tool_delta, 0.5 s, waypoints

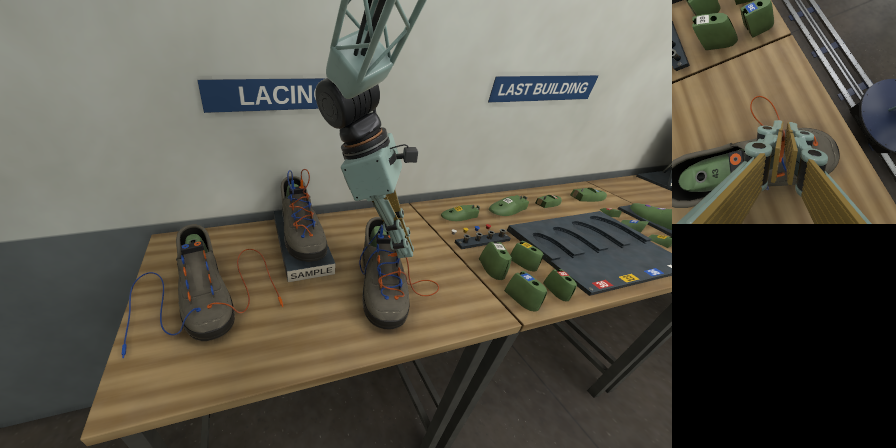R 166 422 535, 42 90 -9, -31 5 -95, 5. Camera 585, 2 56 83, 100 -3 0

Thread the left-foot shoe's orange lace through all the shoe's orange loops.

R492500502500499501495
